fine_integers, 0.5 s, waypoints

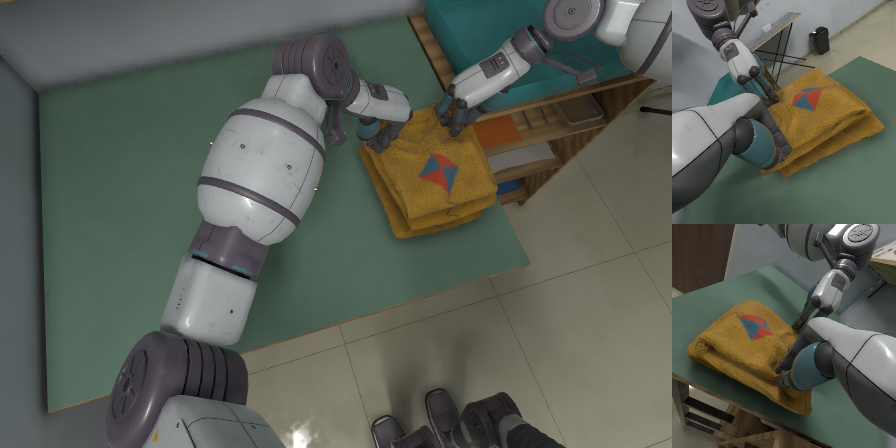R 620 -162 73, 0 8 -100, 6 99 8, 0, tips 19 49 154, 29 63 155, 5 62 154. L 631 4 75, -1 -2 -100, 0 100 -2, 0, tips 13 -54 151, 26 -58 153, 6 -65 156. Base. Camera 259 241 721, 35 -15 -93, -34 -94 2
61984,-16217,7324,990,31367,1332,0,1865,4900,15427,2884,6297,15490,508,6229,15405,63086,360,7475,4,-31346,350,0,1333,-5353,15143,2650,-5790,15294,556,-6519,15613,0,0,0

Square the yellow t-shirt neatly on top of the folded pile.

62004,-16212,7283,990,31366,1332,0,2480,8030,14191,2860,4339,14660,637,5375,14945,62836,513,8369,6,-31346,350,0,2097,-4404,15243,2827,-7142,15497,560,-7043,15363,12,-12,-1
